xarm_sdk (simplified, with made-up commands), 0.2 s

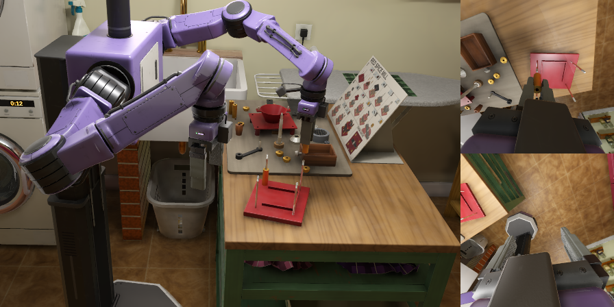R 352 -413 309, 0 0 -100, -21 -98 0, 94. L 579 7 197, 0 0 -100, -32 -95 0, 17. Base. Camera 474 -1323 851, -7 88 -48, 99 11 4
right.set_servo_cartesian([352.0, -413.5, 308.9, -180.0, -0.1, -11.9])
right.set_gripper_position(850)
left.set_servo_cartesian([579.4, 6.9, 197.1, -179.9, 0.2, -18.4])
left.set_gripper_position(152)
base.move(0.0, 0.0, 0.0)

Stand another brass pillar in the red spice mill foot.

right.set_servo_cartesian([351.8, -413.4, 309.0, -180.0, -0.1, -11.9])
left.set_servo_cartesian([578.8, 7.5, 182.9, -179.9, 0.2, -18.4])
left.set_gripper_position(125)
